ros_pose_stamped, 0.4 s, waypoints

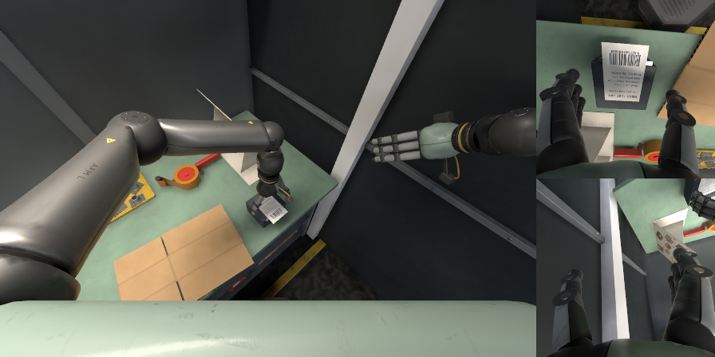R 527 -354 404, 61 25 -75, -33 94 5, 126, tips 0 -75 145, 23 74 147, 0 74 147, -23 74 147. L 507 -5 130, 0 1 -100, -65 76 0, 126, tips 0 72 147, 23 -72 147, 0 -72 147, -23 -71 148. Base. Head 0 55. Camera 127 -2 820, 57 0 -82, 0 -100 0
right_pose: {position: {x: 0.5267, y: -0.3544, z: 0.4036}, orientation: {x: -0.149, y: 0.924, z: 0.081, w: 0.343}}
right_gripper: {position: 0.1261}
right_thumb: {thumb_x: 0.0000, thumb_y: -0.0754, thumb_z: 0.1451}
right_index: {index_x: 0.0230, index_y: 0.0737, index_z: 0.1467}
right_middle: {middle_x: 0.0000, middle_y: 0.0737, middle_z: 0.1467}
right_ring: {ring_x: -0.0230, ring_y: 0.0737, ring_z: 0.1467}
left_pose: {position: {x: 0.5070, y: -0.0055, z: 0.1304}, orientation: {x: -0.346, y: 0.938, z: 0.003, w: 0.002}}
left_gripper: {position: 0.1261}
left_thumb: {thumb_x: 0.0000, thumb_y: 0.0716, thumb_z: 0.1469}
left_index: {index_x: 0.0230, index_y: -0.0720, index_z: 0.1474}
left_middle: {middle_x: 0.0000, middle_y: -0.0725, middle_z: 0.1472}
left_ring: {ring_x: -0.0230, ring_y: -0.0708, ring_z: 0.1478}
base: {forward: 0.0000, left: 0.0000, turn_left: 0.000}
head: {pan: 0.000, tilt: 0.961}

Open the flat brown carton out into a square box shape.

right_pose: {position: {x: 0.5268, y: -0.3552, z: 0.4035}, orientation: {x: -0.149, y: 0.924, z: 0.081, w: 0.343}}
right_thumb: {thumb_x: 0.0000, thumb_y: -0.0753, thumb_z: 0.1451}
right_index: {index_x: 0.0230, index_y: 0.0736, index_z: 0.1468}
right_middle: {middle_x: 0.0000, middle_y: 0.0736, middle_z: 0.1468}
right_ring: {ring_x: -0.0230, ring_y: 0.0736, ring_z: 0.1468}
left_pose: {position: {x: 0.4897, y: -0.0212, z: 0.1536}, orientation: {x: -0.346, y: 0.938, z: 0.005, w: 0.001}}
left_thumb: {thumb_x: 0.0000, thumb_y: 0.0748, thumb_z: 0.1451}
left_index: {index_x: 0.0230, index_y: -0.0735, index_z: 0.1465}
left_middle: {middle_x: 0.0000, middle_y: -0.0734, middle_z: 0.1468}
left_ring: {ring_x: -0.0230, ring_y: -0.0726, ring_z: 0.1472}
